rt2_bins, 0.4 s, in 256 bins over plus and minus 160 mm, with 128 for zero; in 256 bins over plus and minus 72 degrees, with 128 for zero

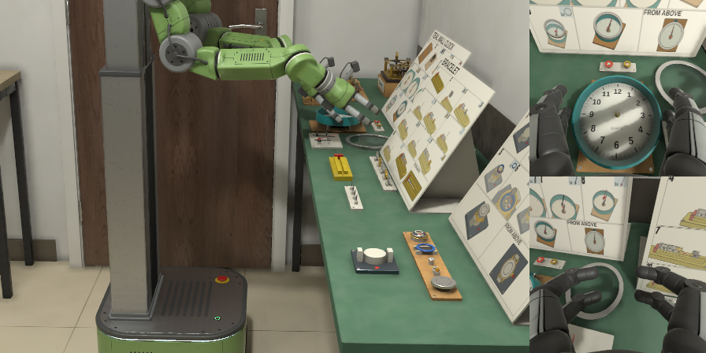R 556 -203 93, 80 18 -58, 21 -98 -1, 46, tips 18 -31 131, 18 31 131, -18 30 130, -18 -30 130. L 499 11 56, 74 1 -67, 1 -100 0, 126, tips 18 79 144, 18 -79 144, -18 -79 144, -18 79 144. Base. Camera 268 -2130 587, 0 94 -33, 100 0 2

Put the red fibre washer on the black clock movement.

0 128 128 128 128 128 128 190 128 132 127 128 124 127 128 124 127 128 132 127 128 128 128 128 128 128 0 128 128 128 128 128 128 128 128 128 128 128 128 128 128 128
